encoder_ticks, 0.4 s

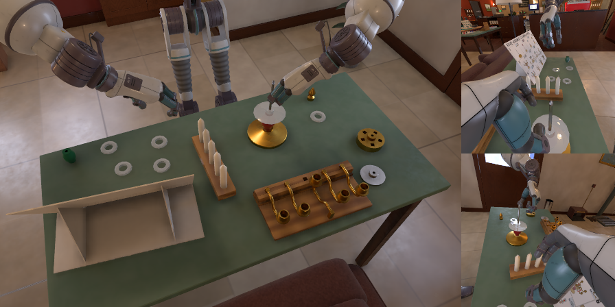R joints 124 66 -136 110 -44 40 136, 535 -264 262, -28 17 -94, 49 87 1, 64, tips 22 16 153, 33 100 155, 9 100 154. L joints 89 54 -100 103 123 -45 -28, 554 113 206, -41 -22 -88, -44 90 -2, 25, tips 24 -27 133, 25 -90 135, 9 -54 93. Torso joints 549. Base. Camera 1267 -291 941, -58 20 -79, 32 95 0
3460,2796,496,3294,1550,2503,3595,64,22,16,153,33,100,155,9,100,154,3063,2663,910,3217,3445,1533,1726,25,24,-27,133,25,-90,135,9,-54,93,549,0,0,2048

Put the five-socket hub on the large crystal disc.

3459,2796,496,3294,1550,2503,3595,63,22,16,154,33,100,155,9,100,154,3063,2663,910,3217,3446,1533,1726,100,24,8,153,31,-127,155,8,-114,153,549,0,0,2048
